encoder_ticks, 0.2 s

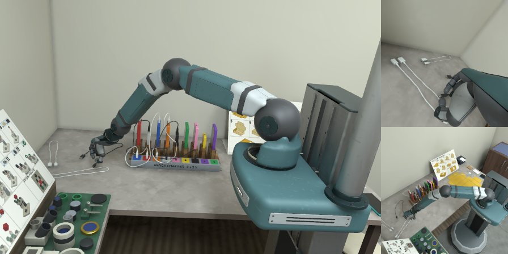R joints 42 75 65 -1 15, 616 -464 52, 17 6 -98, 59 -80 5, 8, tips 18 30 106, 18 63 108, 6 43 74. Torso joints 767. Base. Camera 354 740 707, -9 -93 -37, -99 6 10
2523,2904,2790,2033,2219,8,18,30,106,18,63,108,6,43,74,767,0,0,2048

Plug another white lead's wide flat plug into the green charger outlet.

2523,2912,2785,2027,2221,8,18,30,107,17,64,108,6,43,74,767,0,0,2048
